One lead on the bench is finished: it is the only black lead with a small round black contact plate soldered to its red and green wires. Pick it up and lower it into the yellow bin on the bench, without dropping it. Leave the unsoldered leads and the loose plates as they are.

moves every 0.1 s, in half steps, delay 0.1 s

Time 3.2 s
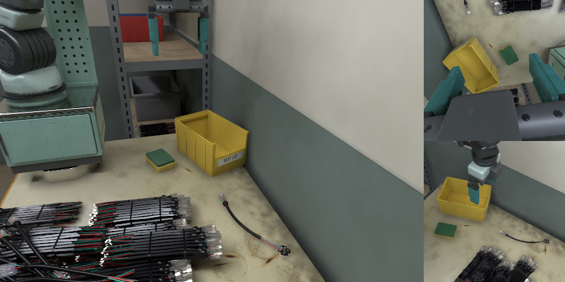C529 R482532407500600500404500472094e407453430

hold
R507510495500498500500
R516528488500496500500
R528552478500494500500
R539572467500490500497
R546584460500488500500
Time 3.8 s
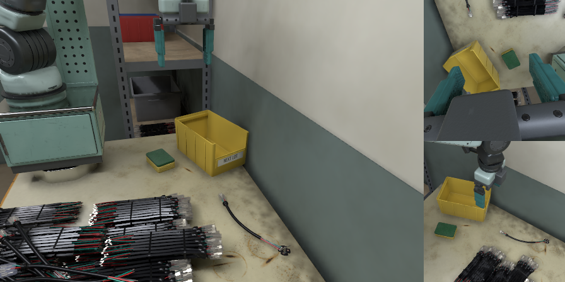C529 R486540403500600500405500468094e411455428

R548588459500486500492
R548590461500486500500
R548594459500486500494
R546592460498486498500
R546590462498486498495
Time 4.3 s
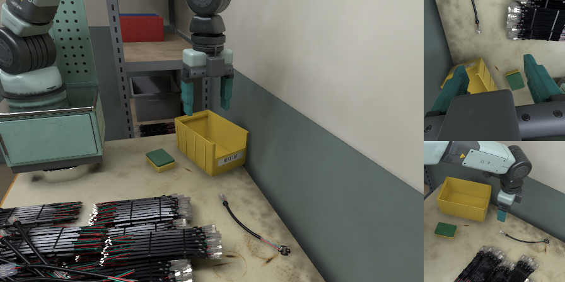C529 R499564393499600500410499457080e429467418

R546592462500484500500
R546594462500484500495
R544596464500486498500
R541592466500486498494
R541596466500486500500
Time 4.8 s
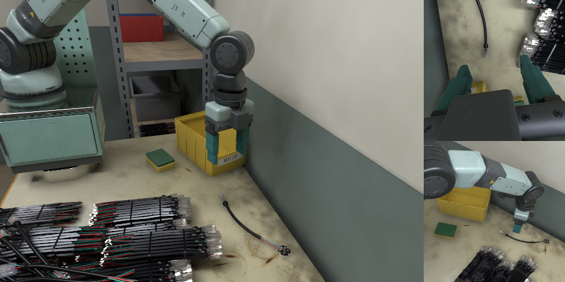C529 R511588383500600500416500445064e443486409

R539598467500486500496
R537600471498486498500
R534600473498488498500
R529602478500492500500
R521598483500496500500
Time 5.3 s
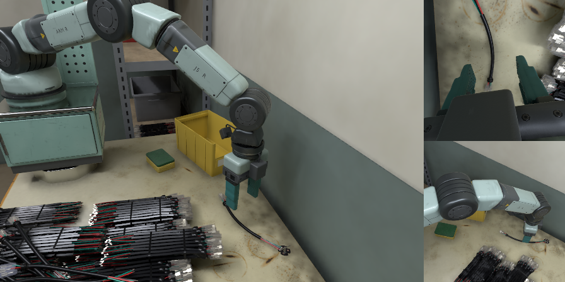C529 R520614375500600500424500435060e454512402

R512582490
R505556495
R502532498
R502512500
hold
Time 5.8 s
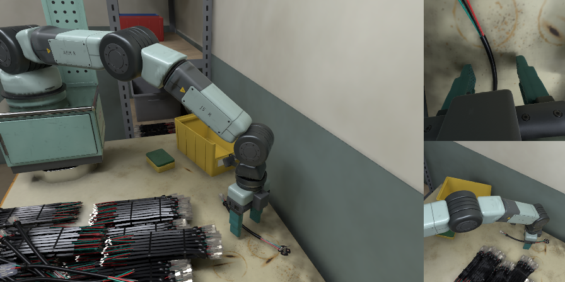C529 R522630373500600500424500434060e457532401

R500500500
R500500500500500500482
R500502500
R500506500500500500464
R502510498500502500500
R502512498
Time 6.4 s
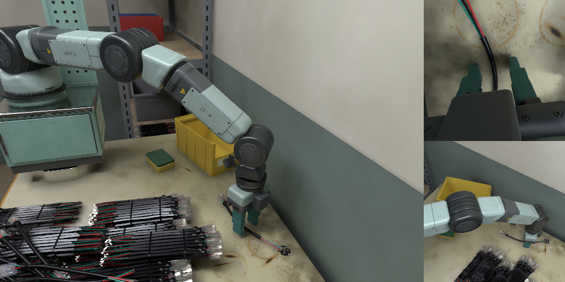C529 R522631373500600500424500435041e457532401

R502512498500502500500
R500510500
R500510500
R500500500
hold
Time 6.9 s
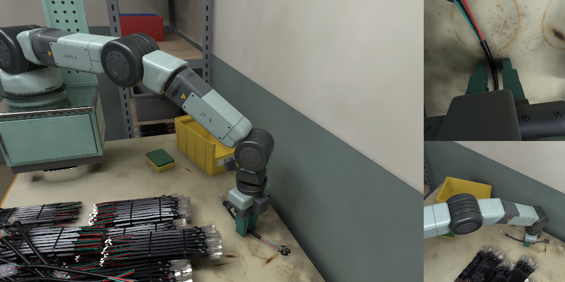C529 R523633373500600500424500435024e457535401

hold
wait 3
R500500500500500500476
hold
hold
R500498500
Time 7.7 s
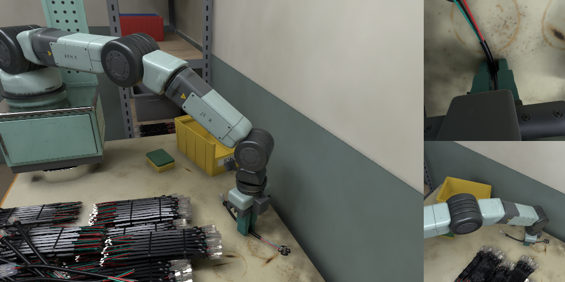C529 R523633373500600500424500436008e457535401

hold
hold
hold
hold
R500478502
R499452504
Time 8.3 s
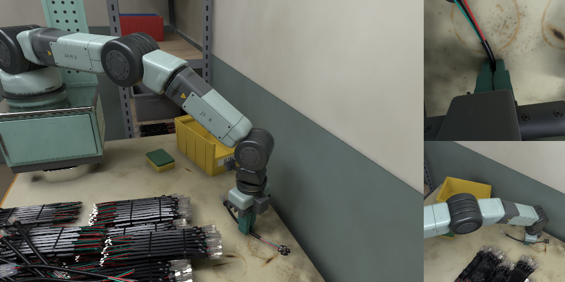C529 R523633373500600500424500436007e457535401

R496420516500498500500
R489406531500496500500
R485404550502490500500
R478414570502486502500
R473428585501484504500
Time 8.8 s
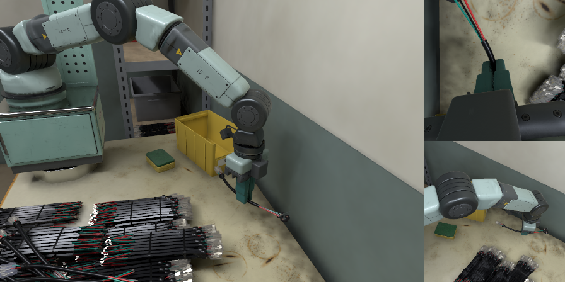C529 R521613379500600500426500433007e455513404

R470438595501484504500
R467452598503484505500
R466460606503482505500
R466468610501482504500
R466476606501482504500
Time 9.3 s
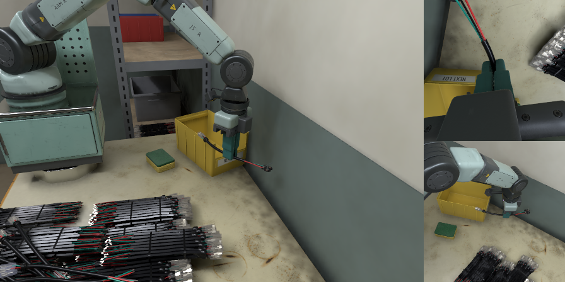C529 R512597407497600502438499421007e449492415

R466480610501482504500
R466484608501482504500
R466488610501482504500
R464490608501484504500
R466492608502484502500
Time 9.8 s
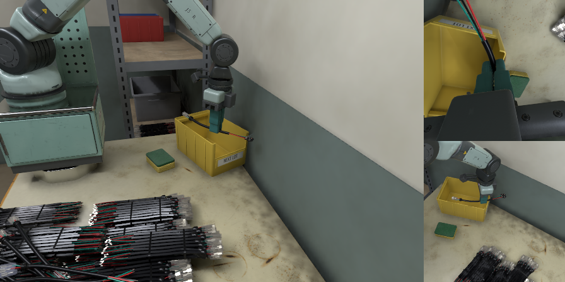C529 R503593435493600501452498412007e446481429

R469496601502486502500
R477498577502490502500
R482500554502494502500
R492500527
hold
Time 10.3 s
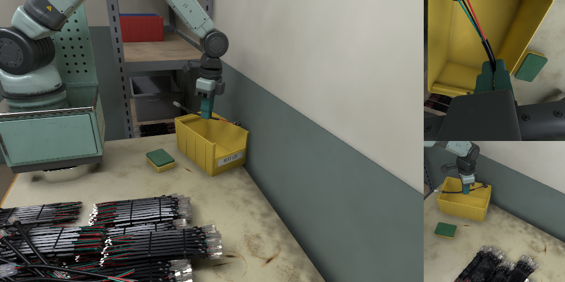C529 R496592456491600502460498408007e443478440

hold
hold
R500508500506500503500
R502518500513500508500
R504530501521500511500
R508536501526502514500
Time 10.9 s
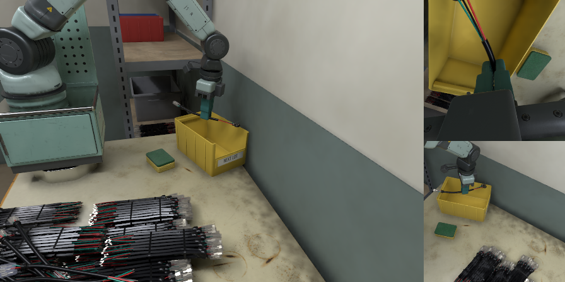C529 R496594456489599506460501408007e445480438

R508540501530504515500
R508542501530504515500
R510552497523504511500
R513562494515504508500
R513568494509502505500
